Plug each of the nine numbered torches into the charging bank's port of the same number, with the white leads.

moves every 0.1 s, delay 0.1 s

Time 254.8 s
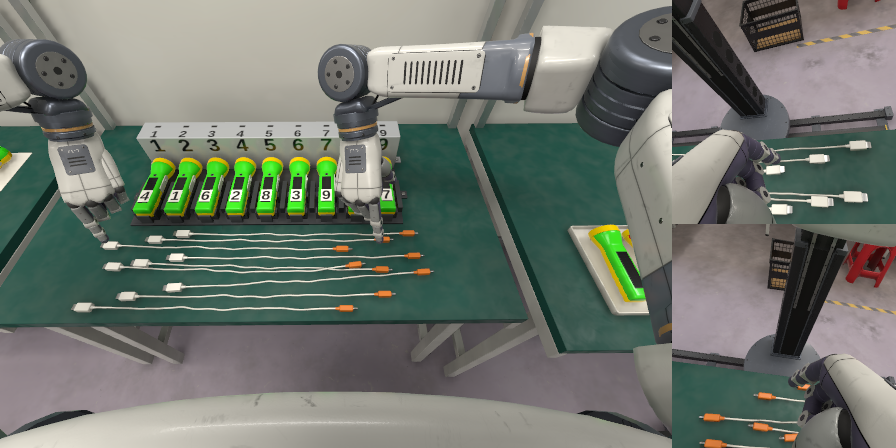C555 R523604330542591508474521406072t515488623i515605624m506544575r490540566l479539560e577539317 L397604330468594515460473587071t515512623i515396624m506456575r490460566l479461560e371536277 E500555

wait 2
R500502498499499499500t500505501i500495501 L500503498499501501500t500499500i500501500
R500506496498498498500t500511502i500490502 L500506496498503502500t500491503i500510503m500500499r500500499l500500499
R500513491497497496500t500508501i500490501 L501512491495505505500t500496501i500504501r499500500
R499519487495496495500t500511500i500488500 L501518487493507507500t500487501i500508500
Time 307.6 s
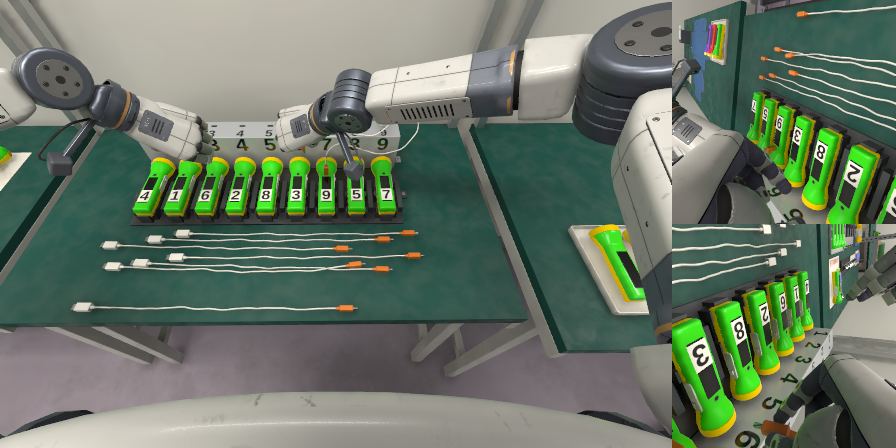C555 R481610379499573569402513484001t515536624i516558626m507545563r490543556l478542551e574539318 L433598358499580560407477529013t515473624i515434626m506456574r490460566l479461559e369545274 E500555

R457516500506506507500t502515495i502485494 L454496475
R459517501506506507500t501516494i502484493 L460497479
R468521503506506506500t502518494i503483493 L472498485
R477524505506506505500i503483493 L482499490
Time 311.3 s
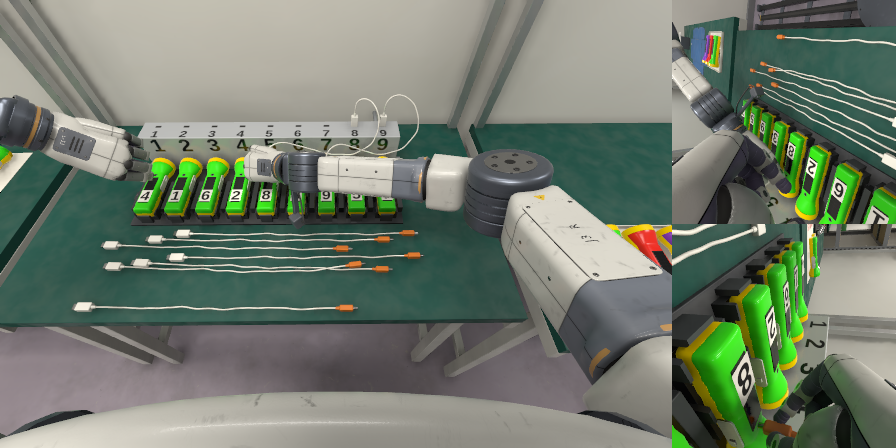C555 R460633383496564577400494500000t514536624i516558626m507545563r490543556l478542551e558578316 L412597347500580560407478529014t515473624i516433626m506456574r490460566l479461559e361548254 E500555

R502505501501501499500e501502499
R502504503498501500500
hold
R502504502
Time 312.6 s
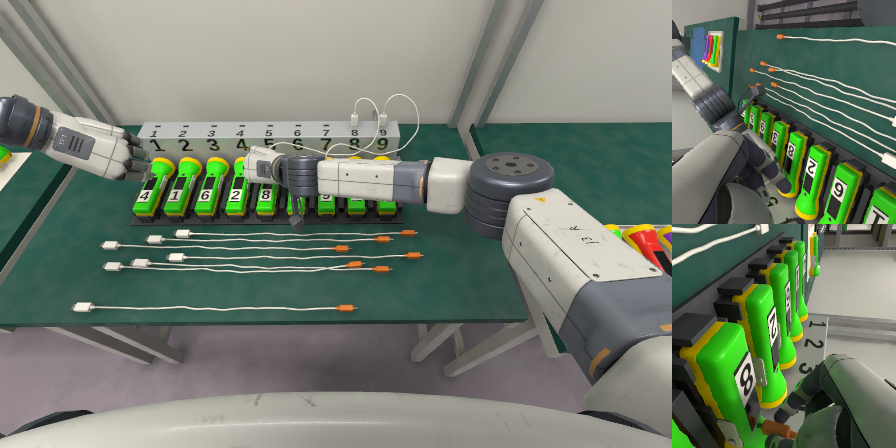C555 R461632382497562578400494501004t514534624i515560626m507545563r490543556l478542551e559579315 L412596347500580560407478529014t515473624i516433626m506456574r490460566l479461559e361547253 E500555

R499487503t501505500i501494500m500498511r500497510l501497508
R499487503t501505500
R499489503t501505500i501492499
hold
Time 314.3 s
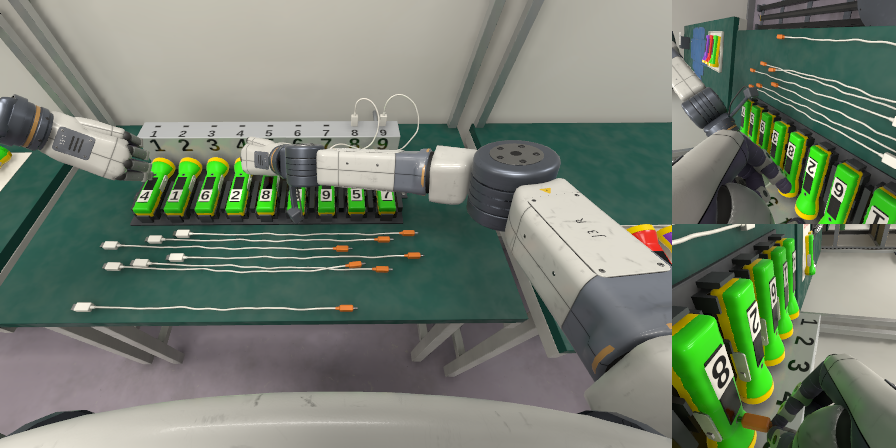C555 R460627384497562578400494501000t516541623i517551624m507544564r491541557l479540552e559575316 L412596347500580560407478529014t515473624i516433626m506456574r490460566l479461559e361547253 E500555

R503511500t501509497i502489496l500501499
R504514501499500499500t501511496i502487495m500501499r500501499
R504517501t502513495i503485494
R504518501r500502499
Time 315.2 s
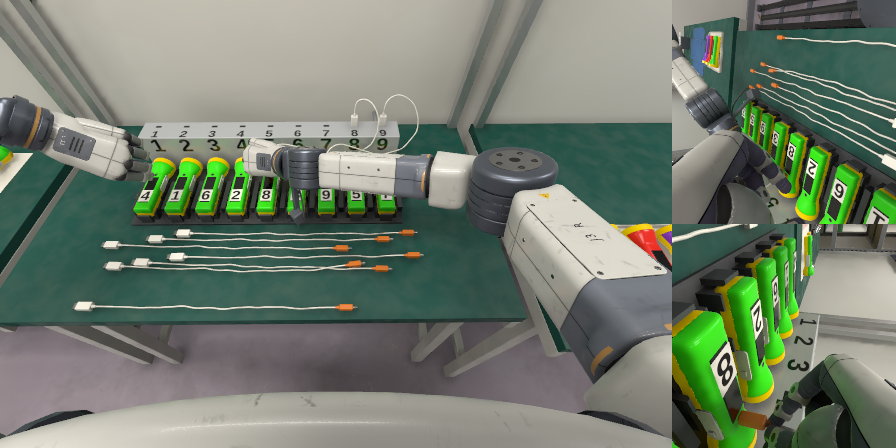C555 R461628385496560580400493500000t518541624i521550625m507545562r490543556l478542551e559577316 L412596347499580560407477529014t515473624i516433626m506456574r490460566l479461559e361548254 E500555

R504517500t499514495i499486494
R502511500498500499500t498507497i498491496m500499503r500499502l500499501 L499502503499501500500
R501505500499500499500t497496499i497503499m500499506r500498506l501498505 L499503503498502501500
R500501501t497489501i495513501m500499510r500499506l501497506 L499504503497503503500
R500496501500500500500t499488501i497515501m500501507r500499504l501499507 L499504502496504504500
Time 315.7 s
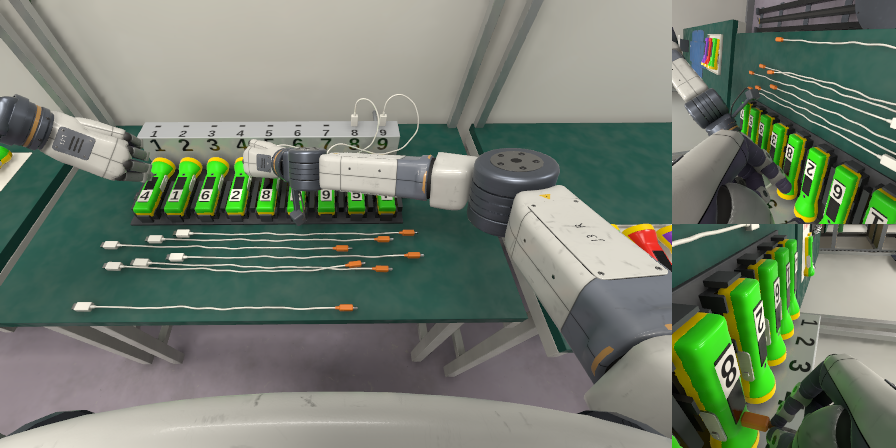C555 R461628384496561579400493500000t516539623i518552624m507544567r490542559l478540553e559577316 L412597347500581559408477531014t515473624i516433626m506456574r490460566l479461559e361547254 E500555

R500492496t500490501i497514500m500500506r500500502 L499504500495505505500
R501490488500500500500t500496500i499505500m500500502r500500502 L498505499494506506500
R504484478499499499500t500500501i499500500r500500502 L498507499493507508500
R508480472498498497500t500501500i500498500m499499501r500500502l500500501e520480504 L498508500492508508500
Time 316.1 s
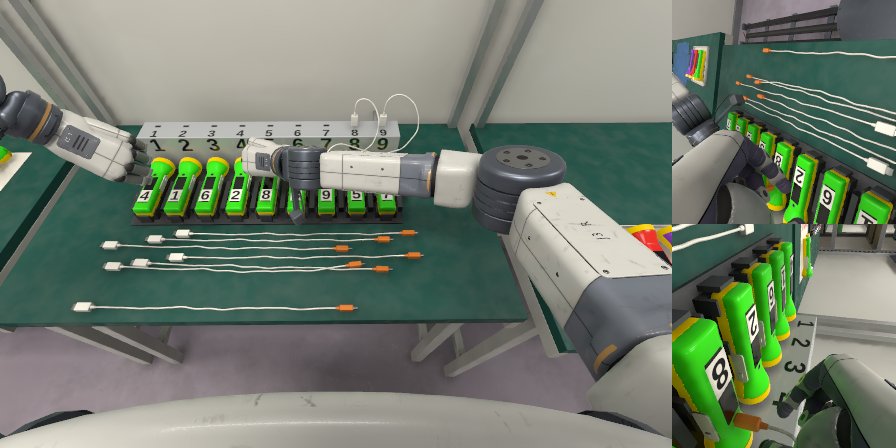C555 R461626382496560580400493500013t515528624i515566625m507544574r490541563l479539559e561576316 L412598347498584554411474538014t515473624i516433626m506456574r490460566l479461559e362547258 E500555

R520481472494494494500t500501500e526463507 L498508500491508508500
R529485475491491490500i500499500r500499501e526445508 L498508500491508509500
R536489480488488488500r500499501 L498509500492509509500
R537492482488488487500 L499509500492509508500
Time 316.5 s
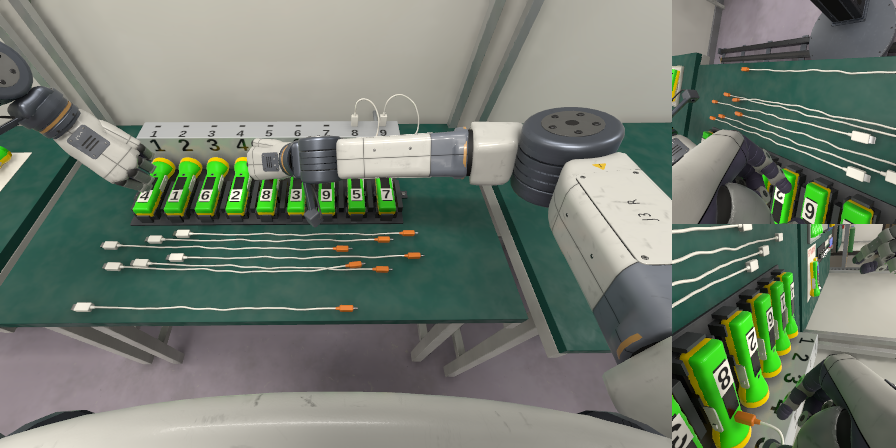C555 R469619370495567574400502491010t515529624i515564625m506543575r490541565l479539560e570564318 L410602346493590544421468552014t515473624i516433626m506456574r490460566l479461559e365545266 E500555

R537493486488488488500e508430498 L498509500492508508500
R536493487488489488500r500500501e510445494 L498508500492507508500
R536491487488489488500e513464493 L498508500492508508500e510494519
R535492486488489488500 L499508500492508508500
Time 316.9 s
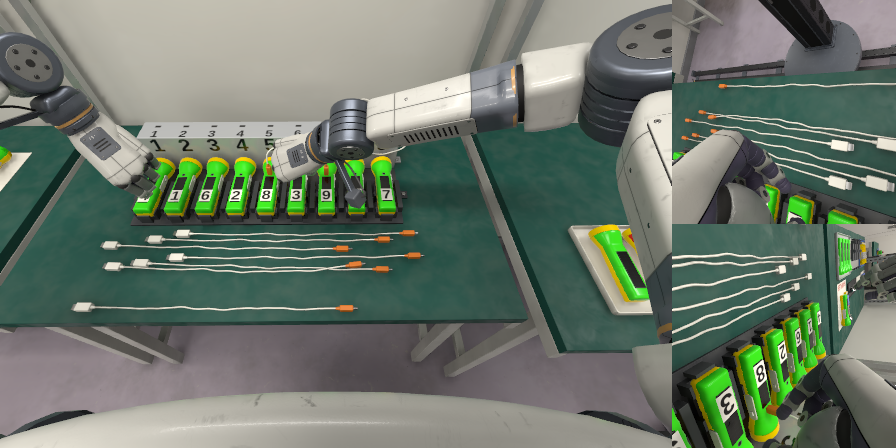C555 R481617365496577564404514476010t515529624i515564625m506543575r490540566l479539560e576539317 L410605346488592536429467562014t515473624i516433626m506456574r490460566l479461559e368544274 E500555

R535492485488488488500 L499508501492508509500
R536493484487488487500 L499510500492508509500
R535493485487487487500 L499510500492509508500
R533494486487487487500e511500496 L499510500491508508500
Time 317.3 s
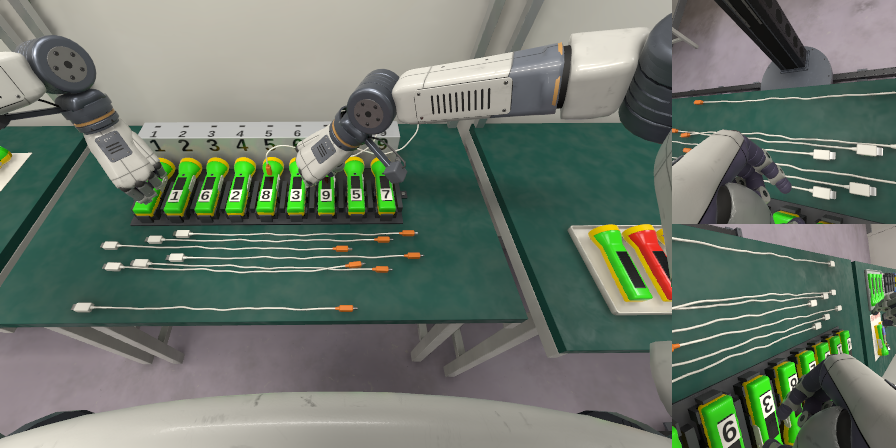C555 R497614357501587549413525457010t515529624i515564625m506543575r490540566l479539560e584536314 L409609345480594527442467574014t515473624i516433626m506456574r490460566l479461559e372542281 E500555

R531496487488488488500e505498498 L499510500491508508500
R529498488488488487500e501497499 L499510500492508509500
R527501489488488487500e497500501 L499511500492509509500
R525502490488488487500e492500503 L500511500492509508500
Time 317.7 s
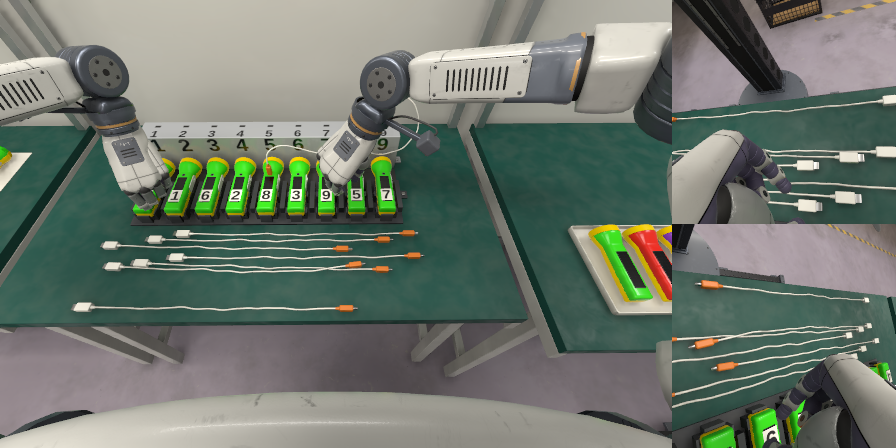C555 R509612351509593535427530439010t515529624i515564625m506543575r490540566l479539560e587536313 L408613345472594519455470584014t515473624i516433626m506456574r490460566l479461559e378543289 E500555

R522504491488488487500 L500511500492508508500
R520506492488488487500 L500511501492508508500
R517509493488488487500 L500511501492508508500
R515510494488488488500 L500512500492508509500
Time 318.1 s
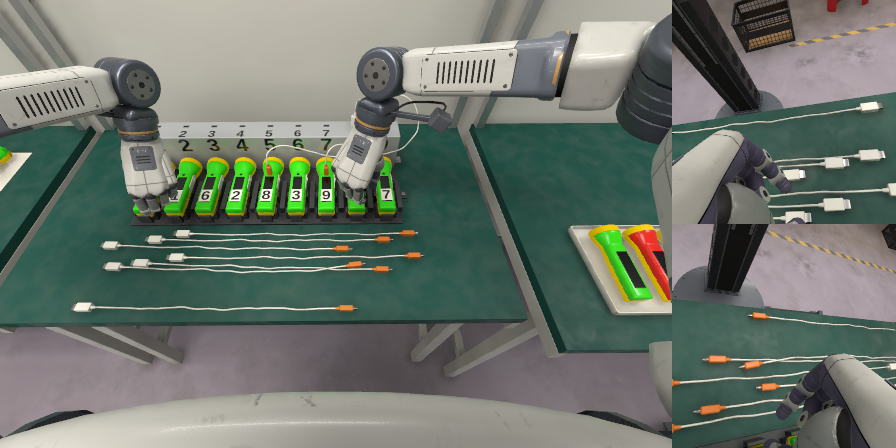C555 R518614347520595522443530423010t515529624i515564625m506543575r490540566l479539560e584537315 L408617345464592512468475591014t515473624i516433626m506456574r490460566l479461559e384544295 E500555

R514512494488488488500 L500512500492508509500
R513513494488489487500 L500512500491509508500
R512513494489488487500 L500511500491509508500
R512513495489488487500 L500512500492508508500e520505516
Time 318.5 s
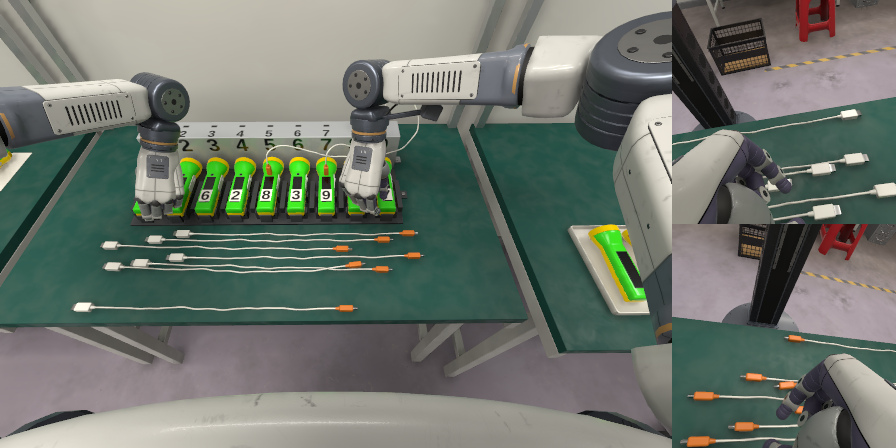C555 R524619344533594511461524411010t515529624i515564625m506543575r490540566l479539560e576541317 L407622345455589506481483597014t515473624i516433626m506456574r490460566l479461559e390546302 E500555

R513513495489488487500e473511505 L500513500492508509500
R512514495488488487500 L500516500492508508500
R511516494488488488500 L501520500492508508500
R510520495488488488500 L500525500493507507500
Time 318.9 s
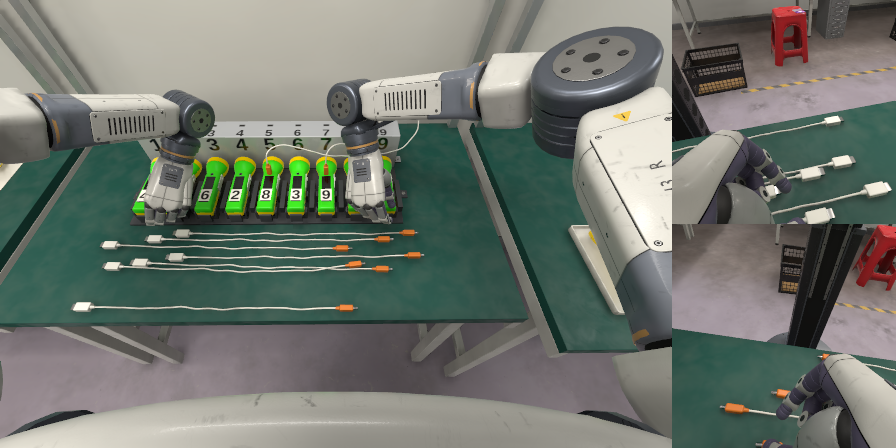C555 R529623342547588503480514403010t515529624i515564625m506543575r490540566l479539560e566545319 L407627345445584502493493599014t515473624i516433626m506456574r490460566l479461559e398549307 E500555

R507526497490489488500 L501525500495506506500
R503531498491491490500 L500523500496505504500
R500528499494493493500 L501516500497503503500
R499520500496495495500 L500511500498502502500
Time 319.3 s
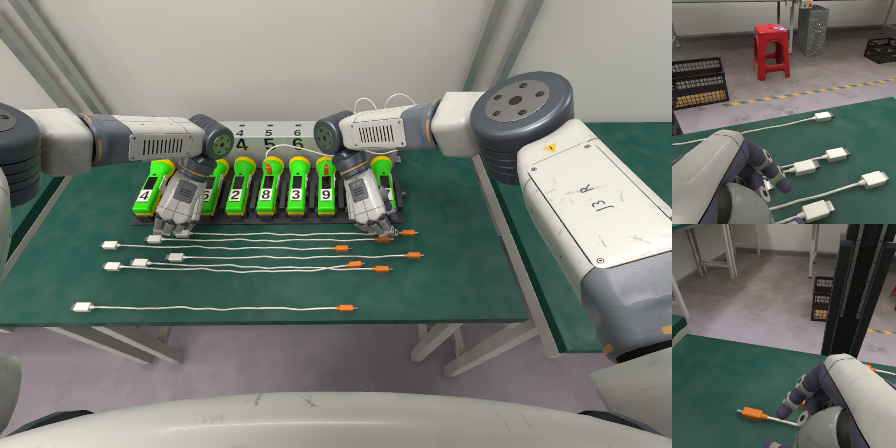C555 R532633340559581498494502400010t515529624i515564625m506543575r490540566l479539560e555556320 L407636345439580501501500600014t515473624i516433626m506456574r490460566l479461559e405556311 E500555

R500510500 L500505500
hold
R500500500
hold
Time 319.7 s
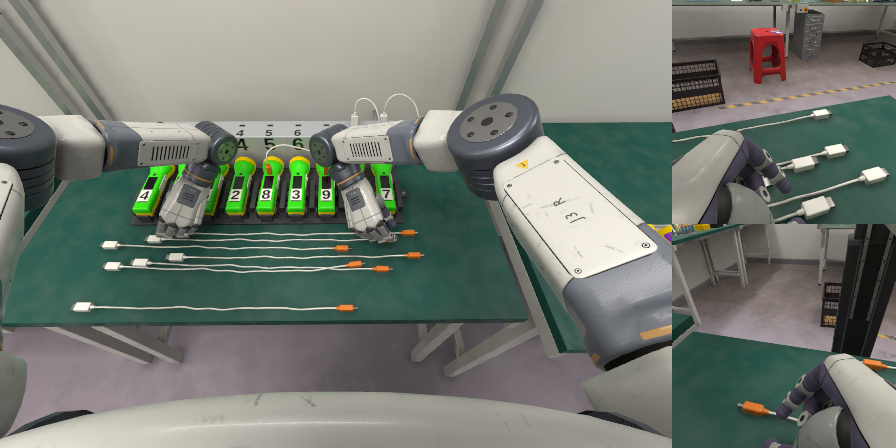C555 R532637340562578498498500400010t515529624i515564625m506543575r490540566l479539560e550562319 L407638345438579501502501600014t515473624i516433626m506456574r490460566l479461559e407558312 E500555

hold
B500503500
B500515500
B500531500
B500545500
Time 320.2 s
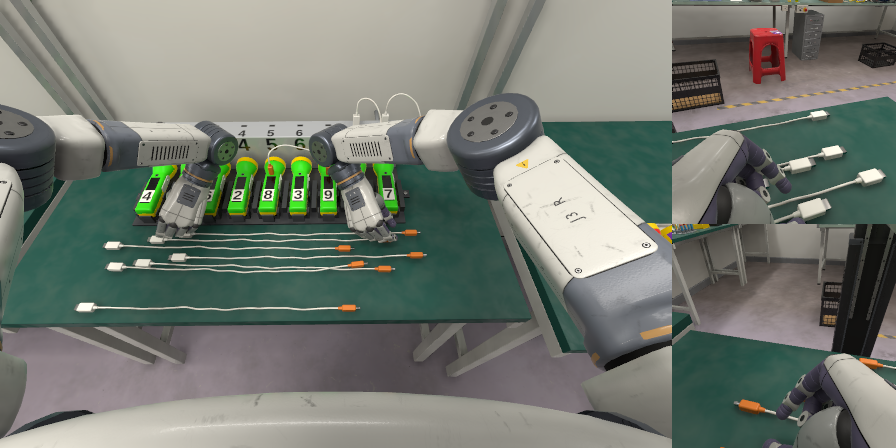C555 R531637340561579498497500400010t515529624i515564625m506543575r490540566l479539560e550562319 L406637345438578501502501600014t515473624i516433626m506456574r490460566l479461559e407558312 E500555

B499552500
B499554500
B500546500
B500532500
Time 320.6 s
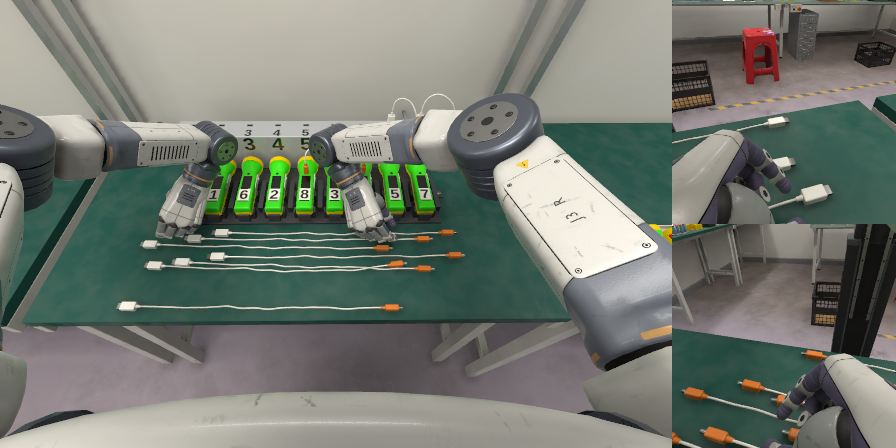C555 R533637340562578498498500400010t515529624i515564625m506543575r490540566l479539560e553562319 L407638345439579501502501600014t515473624i516433626m506456574r490460566l479461559e411558312 E500555

B500514500
hold
hold
hold
